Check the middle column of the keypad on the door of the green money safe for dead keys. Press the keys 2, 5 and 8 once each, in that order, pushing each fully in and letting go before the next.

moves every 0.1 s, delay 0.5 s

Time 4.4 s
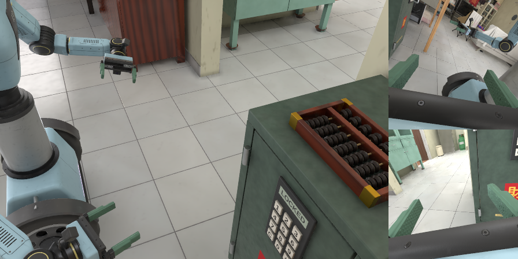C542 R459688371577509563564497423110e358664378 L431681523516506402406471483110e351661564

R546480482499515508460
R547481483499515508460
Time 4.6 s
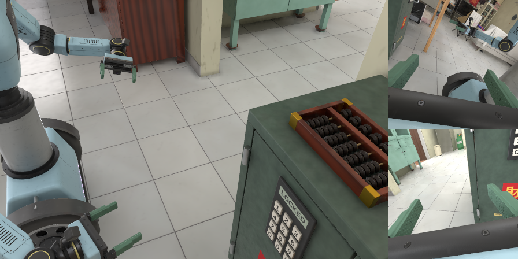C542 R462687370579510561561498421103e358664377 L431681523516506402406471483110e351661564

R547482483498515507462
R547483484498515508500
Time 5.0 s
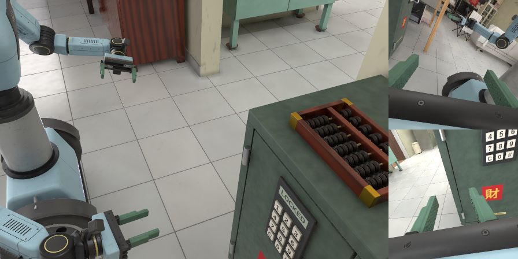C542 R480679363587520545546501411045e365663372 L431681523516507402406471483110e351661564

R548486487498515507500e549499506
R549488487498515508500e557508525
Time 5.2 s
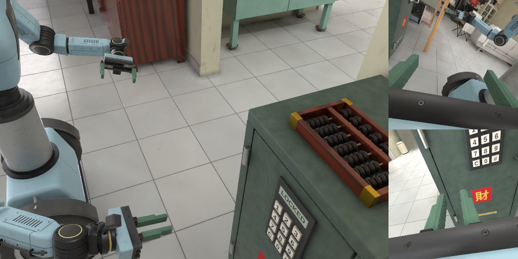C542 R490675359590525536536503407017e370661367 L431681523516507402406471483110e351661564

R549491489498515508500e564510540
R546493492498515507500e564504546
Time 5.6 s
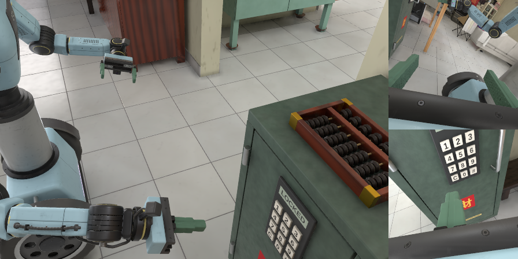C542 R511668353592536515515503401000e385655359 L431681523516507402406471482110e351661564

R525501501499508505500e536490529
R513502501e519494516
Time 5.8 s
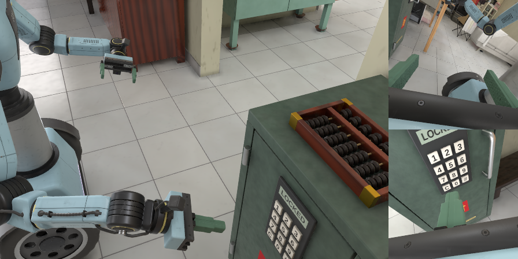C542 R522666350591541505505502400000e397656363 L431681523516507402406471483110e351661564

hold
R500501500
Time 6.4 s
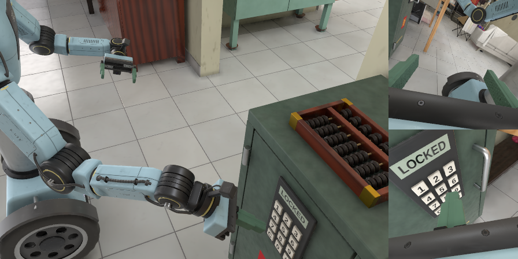C542 R540664349586550488486500401000e426654384 L431681523516507402406471483110e351661564

R500501500
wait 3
R510501502500501500500e511494508
R521502504e522488515
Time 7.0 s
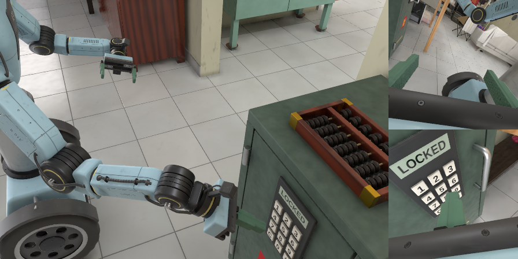C542 R540664349586550487486500401000e427654384 L431681523516507402406471482110e351661564

R525503507e525485517
R522504508e522485515
R517502507e517486512
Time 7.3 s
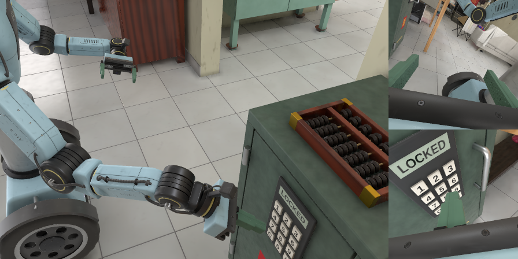C542 R540664349586550487486500401000e427654385 L431681523516507402406471482110e351661564

R512501505e512489509
R509500504e509492506
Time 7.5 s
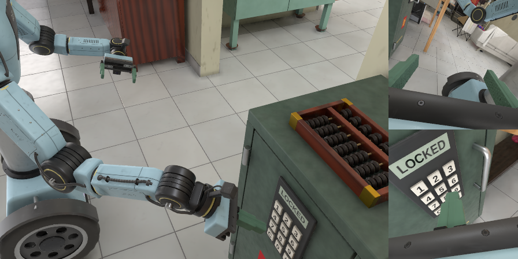C542 R542664349586550487485500401000e428653386 L431681523516507402406471482110e351661564

R506500503e507494505
R504500502
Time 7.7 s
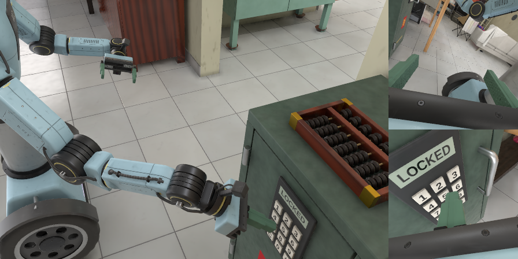C542 R547665350586550487485500401000e434649389 L431681523516507402406471483110e351661564

R502500501
R496501499
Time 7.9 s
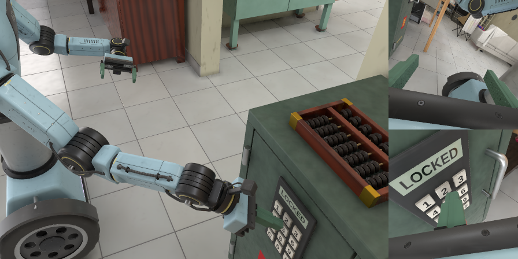C542 R551666352586550487485500401000e438646392 L431681523516507402406471482110e351661564

R489503496
R488510496
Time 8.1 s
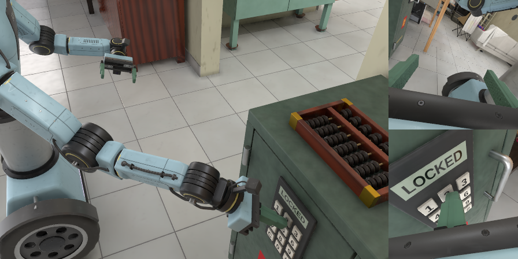C542 R553666353586550487485500401000e440644393 L431681523516507402406471482110e351661564

R492516496
R499520499
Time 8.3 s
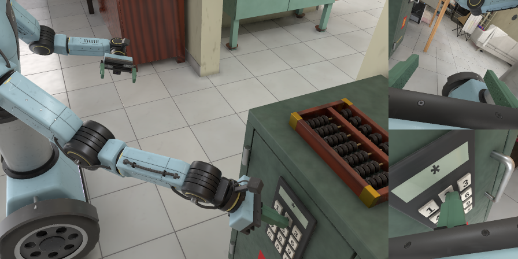C542 R554666353585550487485500401000e441644394 L431681523516507402406471482110e351661564

R504519502
R508512503
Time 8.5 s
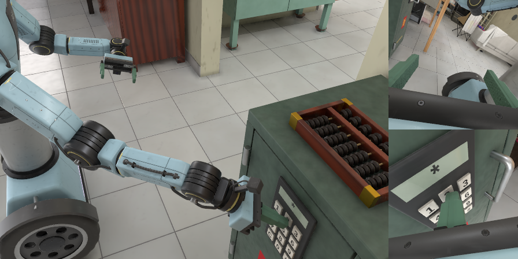C542 R553666353586550487485500401000e440644394 L431681523516507402406471482110e351661564

R509505503
R508501502
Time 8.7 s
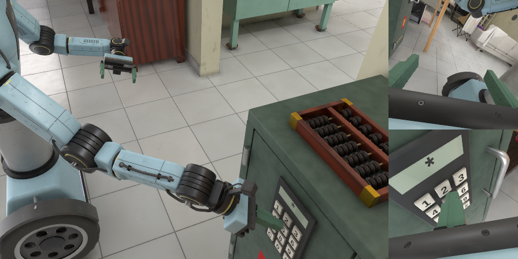C542 R551667352586550487485500401000e438647394 L431681523516507402406471482110e351661564

R506500503
R504500502
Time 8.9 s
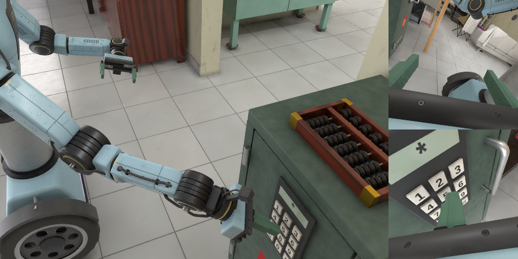C542 R550672352586550487485500401000e437647394 L431681523516507402406471482110e351661564

R502500501
R496501499
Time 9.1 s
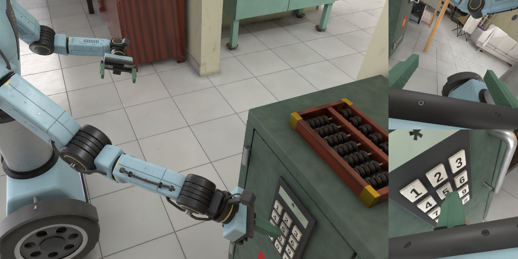C542 R552675353586550487485500401000e438646393 L431681523516507402406471483110e351661564

R490503496
R489510496
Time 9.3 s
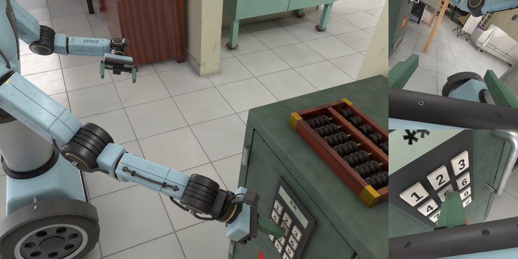C542 R553675353586550487485500401000e440645393 L431681523516507402406471483110e351661564

R492516496
R498520499
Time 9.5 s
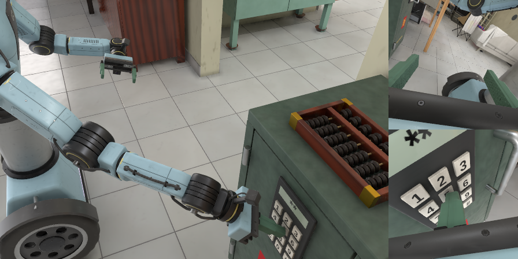C542 R554675353586550487485500401000e440644393 L431681523516507402406471483110e351661564

R504519501
R508512503
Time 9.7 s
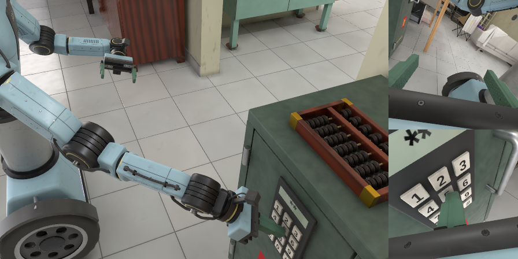C542 R553675353586550487485500401000e439645393 L431681523516507402406471483110e351661564

R509505504
R508501504
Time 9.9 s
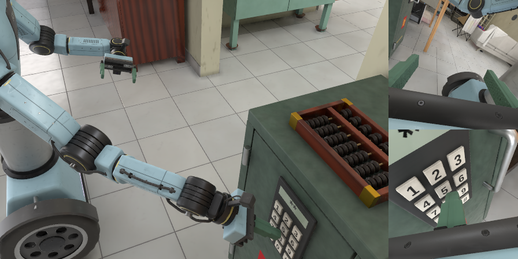C542 R551677352586550487485500401000e437647393 L431681523516507402406471482110e351661564

R506500503
R504500501
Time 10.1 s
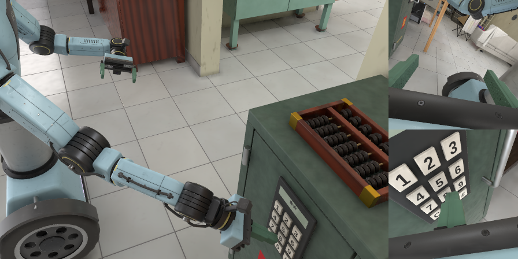C542 R550681352586550487485500401000e437647393 L431681523516507402406471482110e351661564

hold
hold
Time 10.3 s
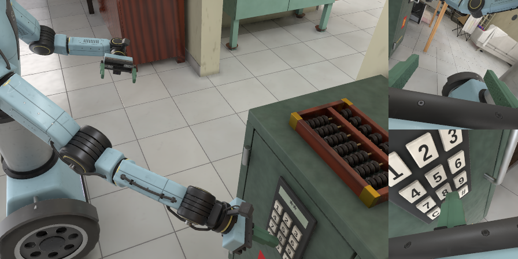C542 R552684352586550487485500401000e438645392 L431681523516507402406471482110e351661564

R495500498
R486499495
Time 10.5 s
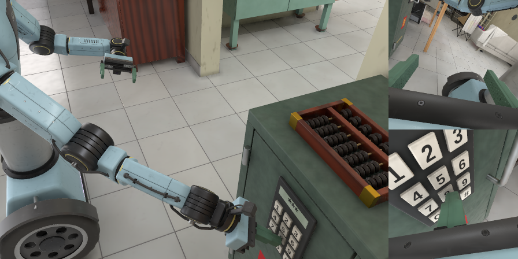C542 R554685353586550487485500401000e440643392 L431681523516507402406471483110e351661564

R477495495
R470492497500500500540e472529506
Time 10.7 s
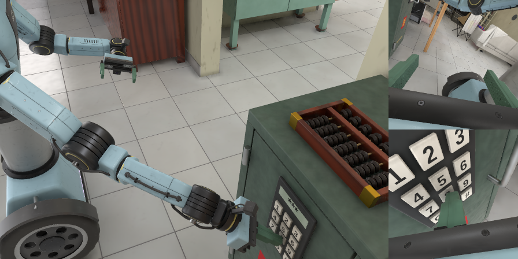C542 R554685353586550487485500401000e441643391 L431681523516506402406471483110e351661564

R464490498500500500540e467531506
R460488498500500500540e466528507
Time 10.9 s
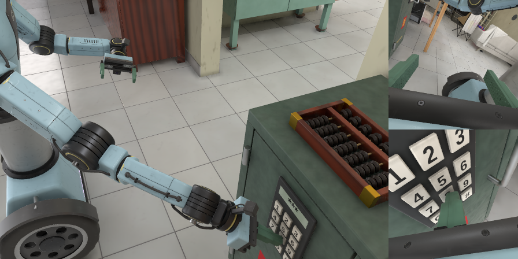C542 R554685353586550487485500401000e441643391 L431681523516507402406471482110e351661564

R459488498500500500540e468524506
R462488498500500500540
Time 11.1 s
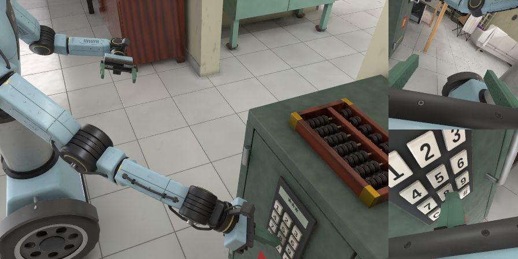C542 R551684352586550487485500401000e438646392 L431681523516507402406471482110e351661564

R468491498500500500540
R475492499500500500540
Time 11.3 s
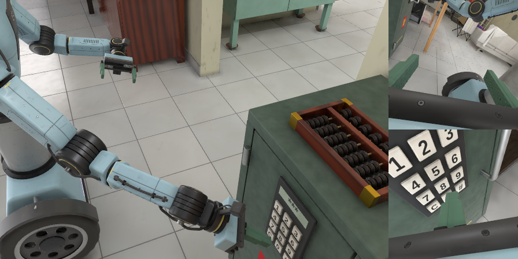C542 R545683352586550487485500401000e432652394 L431681523516507402406471483110e351661564

R483495499500500500538
R490497499
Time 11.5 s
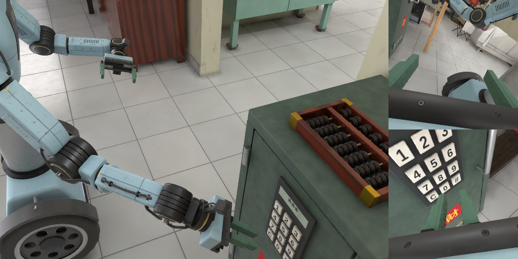C542 R536680351586550487485500401029e425659395 L431681523516506402406471483110e351661564

R495499499
hold
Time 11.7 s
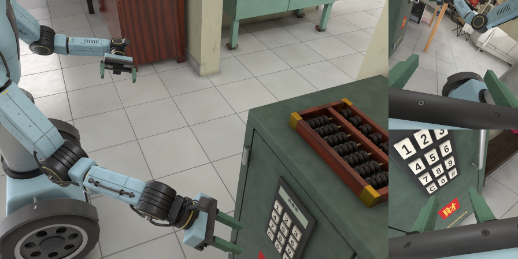C542 R528678351586550487485500401058e418663397 L431681523516506402406471483110e351661564

hold
hold
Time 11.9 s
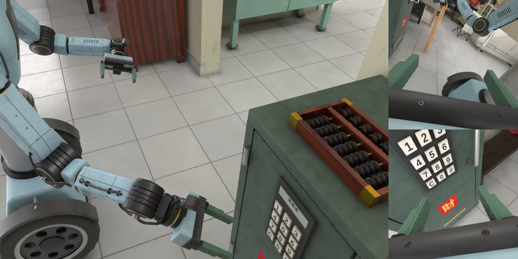C542 R522676350586550486485500401087e414665397 L431681523516506402406471483110e351661564

hold
R501499500
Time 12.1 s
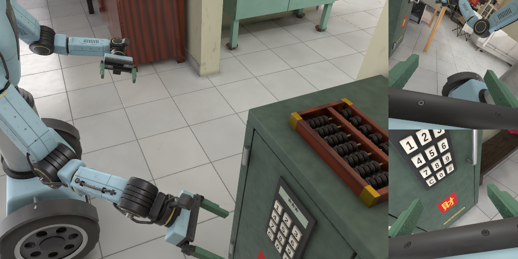C542 R520675350586550486484500401110e413666398 L431681523516507402406471483110e351661564

hold
R500499500
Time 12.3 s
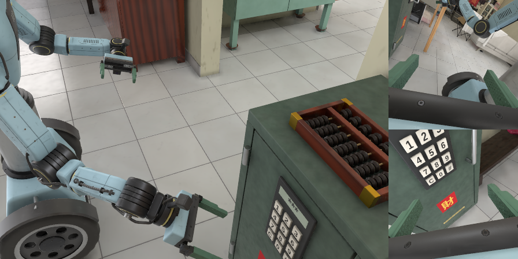C542 R519675350586550486484500401110e412666398 L431681523516507402406471483110e351661564

hold
hold
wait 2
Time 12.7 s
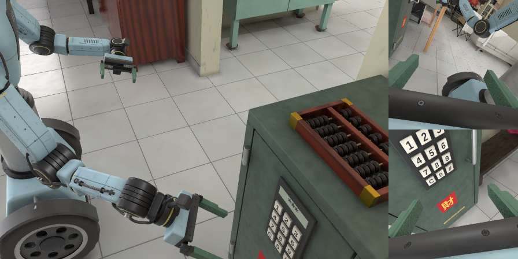C542 R520675350586550486484500401110e413666398 L431681523516507402406471483110e351661564

hold
hold
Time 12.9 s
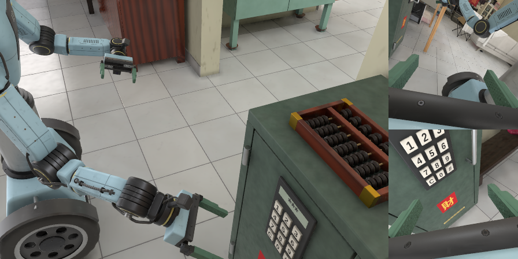C542 R520675350586550486485500401110e413666398 L431681523516507402406471483110e351661564

hold
hold
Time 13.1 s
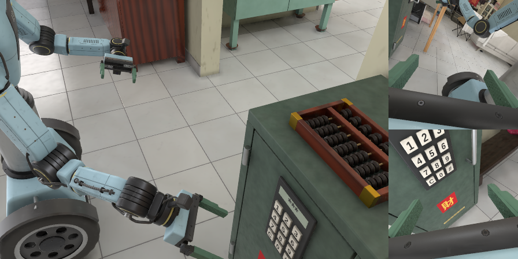C542 R520675350586550486484500401110e413666398 L431681523516507402406471483110e351661564

hold
hold
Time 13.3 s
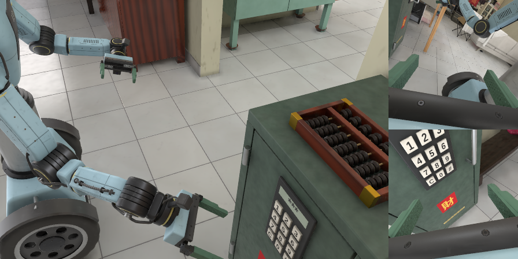C542 R520675350586550486484500401110e413666398 L431681523516507402406471483110e351661564

hold
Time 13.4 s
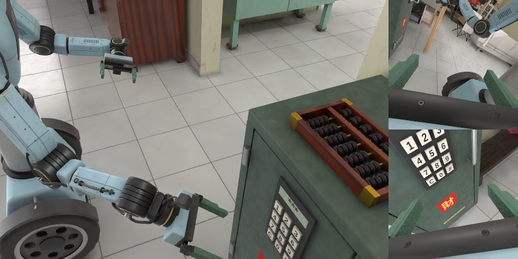C542 R520675350586550486484500401110e413666398 L431681523516507402406471483110e351661564

hold
hold
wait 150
done
